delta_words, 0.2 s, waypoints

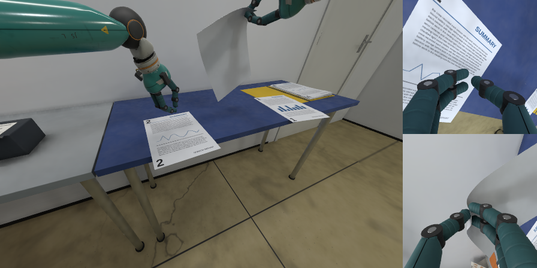R 158 -74 561, -64 17 75, 11 99 -13, 0, tips 0 -7 147, 12 6 148, -12 6 148. L -101 193 449, 24 90 36, 48 -43 77, 3, tips 0 11 145, 12 -10 147, -12 -10 147. Base. Head 0 35. Camera 1037, 0 57 82, 100 0 0

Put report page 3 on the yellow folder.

R up 1t500507497i500494498m500493497 L right 0 open 1t500500500i500500500m500500500 B509481504
